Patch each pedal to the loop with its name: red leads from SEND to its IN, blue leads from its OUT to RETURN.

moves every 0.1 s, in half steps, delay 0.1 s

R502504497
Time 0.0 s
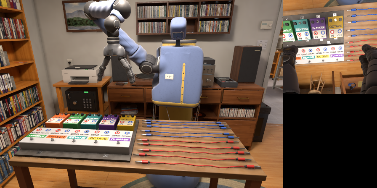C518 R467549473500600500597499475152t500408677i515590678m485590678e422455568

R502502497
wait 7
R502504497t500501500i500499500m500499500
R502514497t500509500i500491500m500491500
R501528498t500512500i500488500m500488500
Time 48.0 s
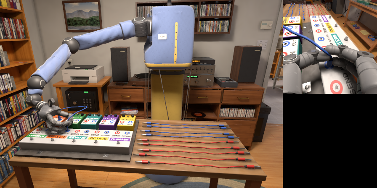C518 R403607454581543461458498409000t500490655i515499655m485515659e374511581

hold
R504518500t500515491i500493496m500482492
R504512500t500508495i500500499m500488495
R502508501t500496501i500514503m500499499
R501502503t500488503i500519504m500506501
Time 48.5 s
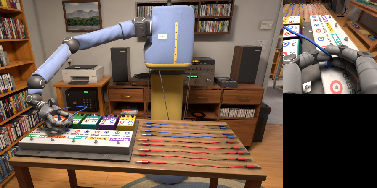C518 R403607454581544461458499409000t500490656i515499655m485515659e374511581

R489492507t500486504i500522505m500506501
R477480512t500489503i500516503m500506501
R472456511501500505500t500496500i500507501m500503500
R478432510503498511500t500500499i500501500m500501500
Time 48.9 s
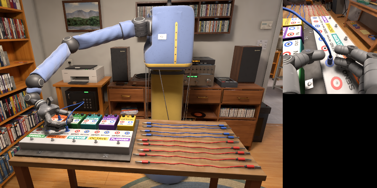C518 R400605456582543462458500409022t500477659i515521660m485521660e373509583

R484406504503498518500m500499500
R492392502504496521500t500501500
R496384502505496522500
R497380501506496525500
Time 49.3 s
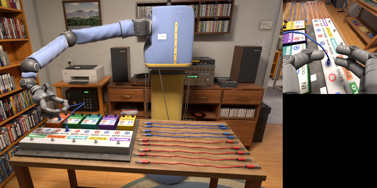C518 R396586458576553463458497409023t500477658i515522660m485522660e369496588

R509394494506496525500
R524412487506494525500
R554444472508494526500e501460487
R584480457507494527500e506468471
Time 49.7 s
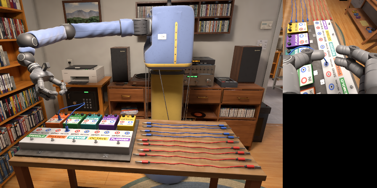C518 R397563457567567467461493408022t500477658i515522660m485521660e368485590

R611508448508494528500
R628522439507494530500
R637532436507494530500
R639532437507494530500e537492408
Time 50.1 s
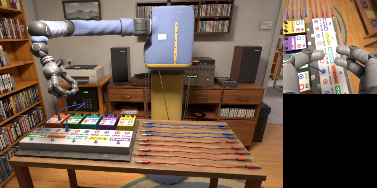C518 R418563447553581473467490406022t500477658i515522660m485521660e372480576

R633532438508496528500e546484404
R632532437508496528500e559486395
R627532441508494528500e569490394
R625524440507494527500e575484396
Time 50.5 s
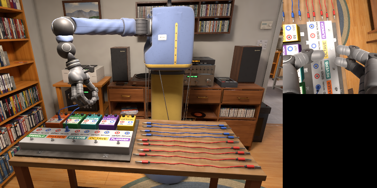C518 R446570434535591480472490404022t500477658i515522660m485521660e385478550

R619530446508496526500e581486401
R611528448507496523500e585486409
R607526450507494523500e589486414
R601530453507494523500e598490419
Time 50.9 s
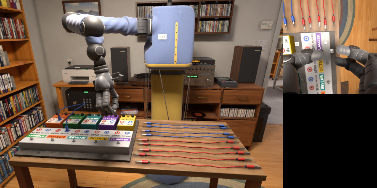C518 R471575422519597487478491403022t500477658i515522660m485521660e406476523

R598538454507496523500e606496421
R592548455509496524500e615502425
R579562461509494524500
R568588469511494525500
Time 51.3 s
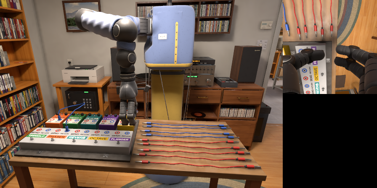C518 R489581414505600493482494402022t500477658i515522660m485521660e434475503

R548594475509494524500e608514453
R531604484507494523500e604496463
R518602490506496520500
R511598493507496519500e583530478
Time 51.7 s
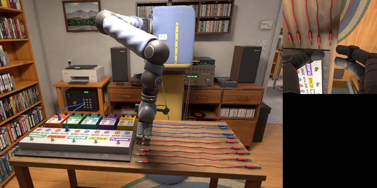C518 R501599408488599501487499401022t500477658i515522660m485521660e463480490

R506582494505496515500e559526487
R508560495503498511500
R502534497501498505500
R502514497
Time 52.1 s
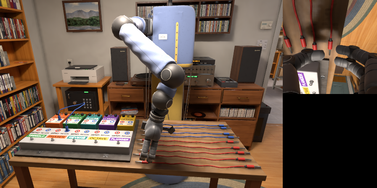C518 R503617407476597506490503401022t500477658i515522660m485521660e482488486

hold
R501506498
hold
hold
